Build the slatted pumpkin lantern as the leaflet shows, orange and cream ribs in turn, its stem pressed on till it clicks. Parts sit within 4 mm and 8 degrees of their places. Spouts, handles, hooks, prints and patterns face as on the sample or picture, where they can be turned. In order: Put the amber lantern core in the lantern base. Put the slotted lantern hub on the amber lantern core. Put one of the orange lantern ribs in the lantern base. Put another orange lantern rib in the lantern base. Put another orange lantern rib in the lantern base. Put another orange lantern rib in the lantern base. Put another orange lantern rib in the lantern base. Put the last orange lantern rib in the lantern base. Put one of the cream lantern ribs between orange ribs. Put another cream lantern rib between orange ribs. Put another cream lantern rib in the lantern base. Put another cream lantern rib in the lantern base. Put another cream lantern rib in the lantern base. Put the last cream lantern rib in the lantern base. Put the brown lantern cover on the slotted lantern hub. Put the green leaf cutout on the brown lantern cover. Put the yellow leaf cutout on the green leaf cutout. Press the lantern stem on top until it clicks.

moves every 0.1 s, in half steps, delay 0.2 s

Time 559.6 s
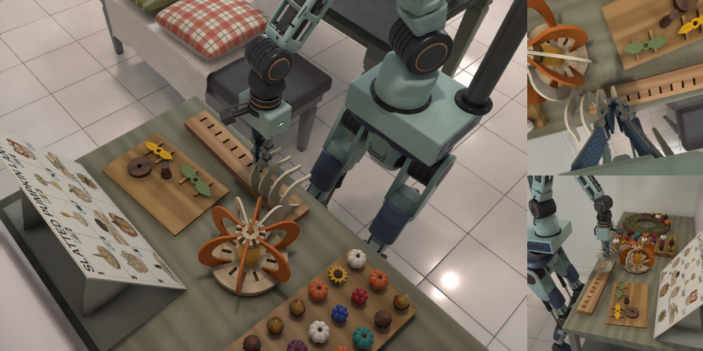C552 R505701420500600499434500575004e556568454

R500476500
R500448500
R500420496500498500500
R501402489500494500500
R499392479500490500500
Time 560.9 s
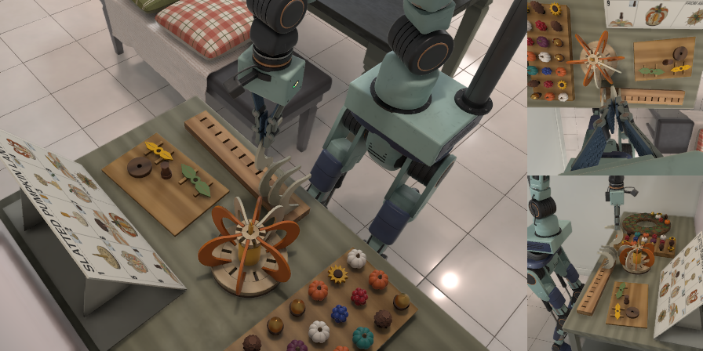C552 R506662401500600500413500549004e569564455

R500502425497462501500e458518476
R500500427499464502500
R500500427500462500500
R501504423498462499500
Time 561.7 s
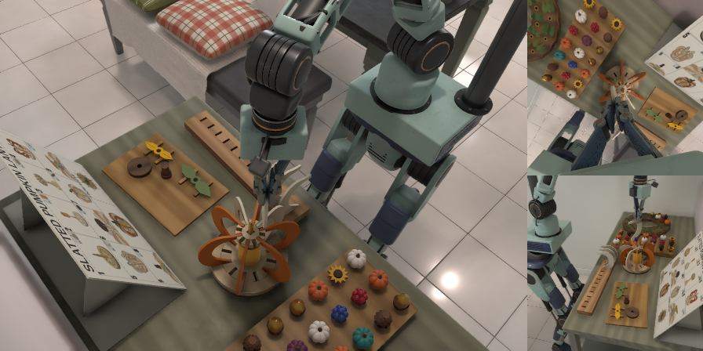C552 R507663368500600500400500493004e552573441

R501546456497478501500
R502564477497488501500
R499582493
R500592500
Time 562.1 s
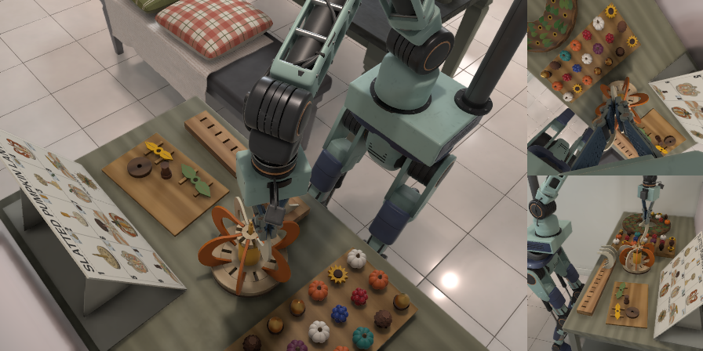C552 R507670354500600500405500470004e545580431

R499588502
R500566500
R500542500
R502522501
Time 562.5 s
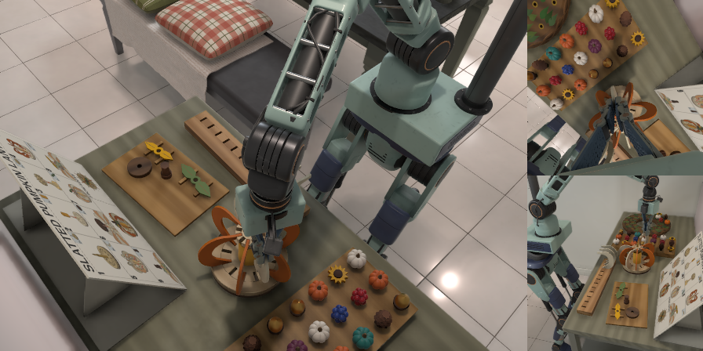C552 R507689354500600500405500469004e541585427

R500510500
hold
hold
hold
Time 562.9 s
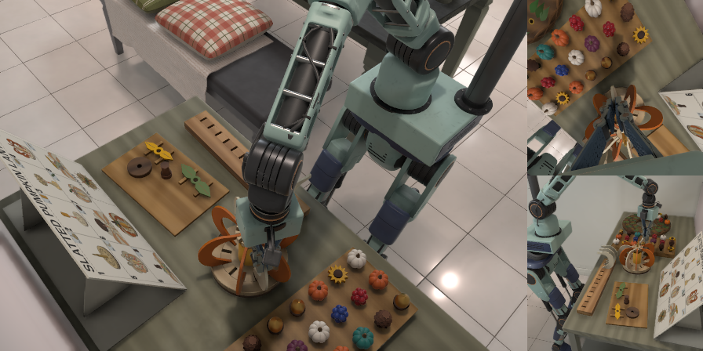C552 R507695353500600499405500469004e540587426

R499508502
R499516502
R500522500
R501520498
R500516500
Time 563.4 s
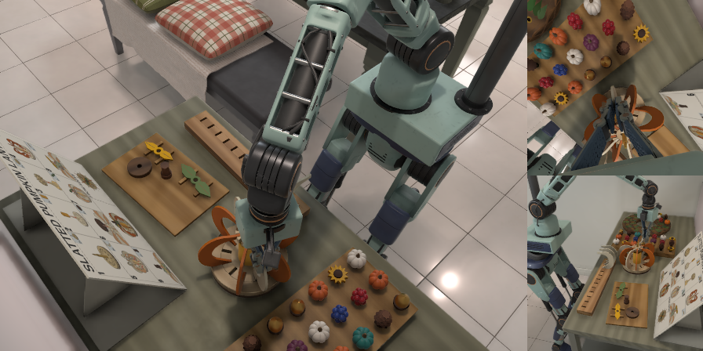C552 R507697354500600500405500469004e539588426

R500512500
R500508500
hold
hold
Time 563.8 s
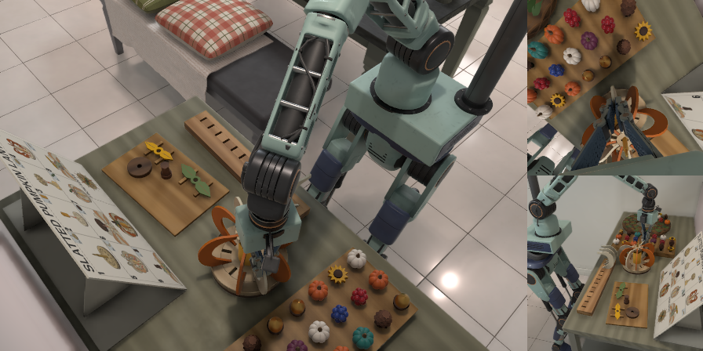C552 R507701354500600500405500469004e538589425

R500502500500500500510
hold
hold
hold
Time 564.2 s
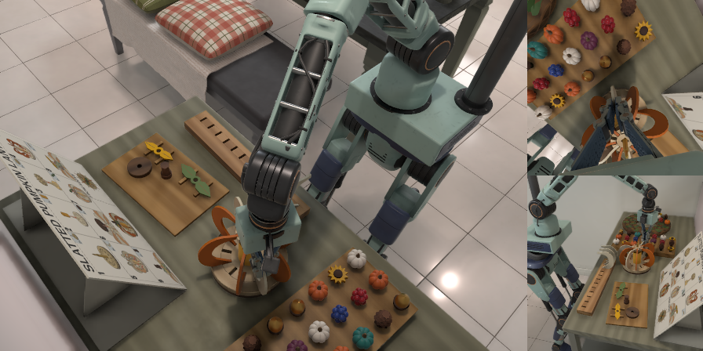C552 R507701354500600499405500469007e538589424

hold
hold
hold
R500474500
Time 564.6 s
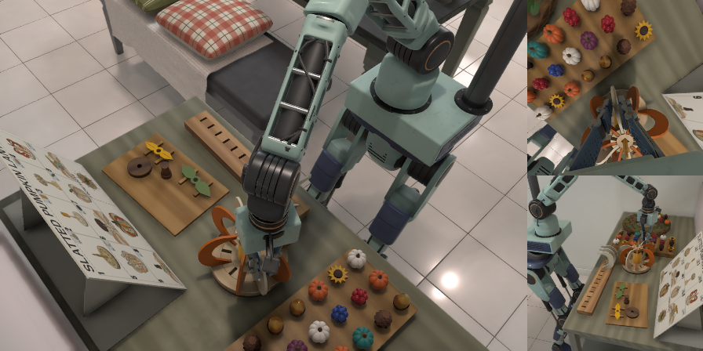C552 R507701354500600500405500469016e538589424

R500448500
R500436504500502500500
R500440513500508500500
R501450534500520500500
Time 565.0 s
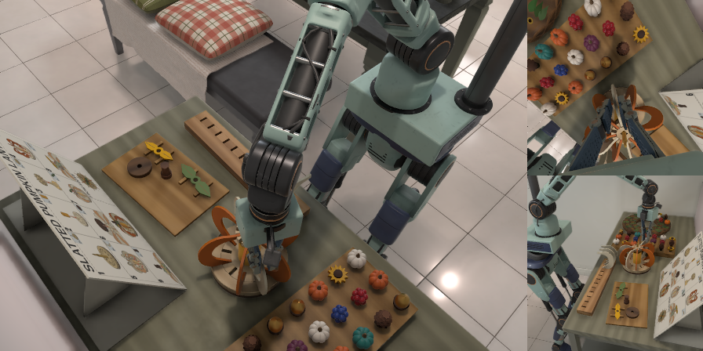C552 R507694354500600499405500469016e540587426

R505464555500530500500
R507476565501536498500
R506484567501538498500
R505492569502538501500
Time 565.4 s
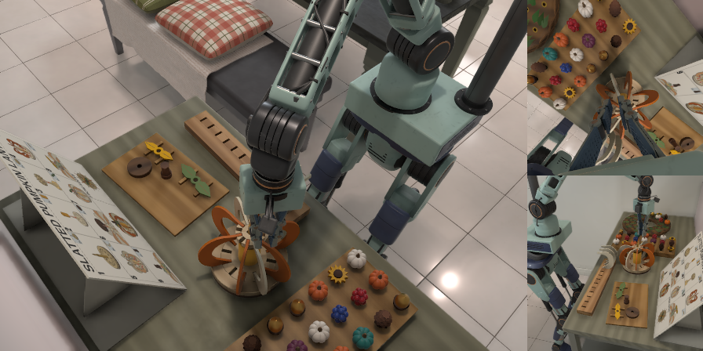C552 R508684363499600499401499485016e545580433

R504496571502538501500
R505498569501538498500
R505498569501538498500
R505498569500538500500
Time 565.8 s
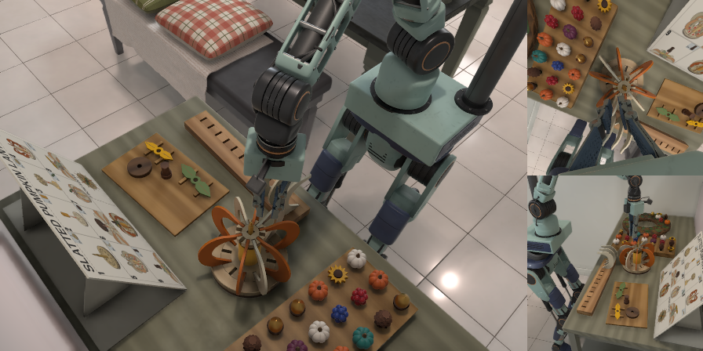C552 R509682378499600499401499515016e552572441

R507498570500538500500
R507498570501538498500
R505500569503538499500
R505504569503538499500
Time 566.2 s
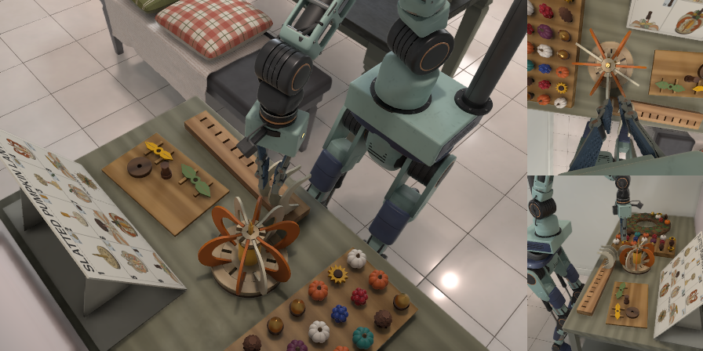C552 R510682393499600499409500542016e560567449

R506510567501538498500
R505520564500534500500
R503530555502530501500
R501534534502520501500
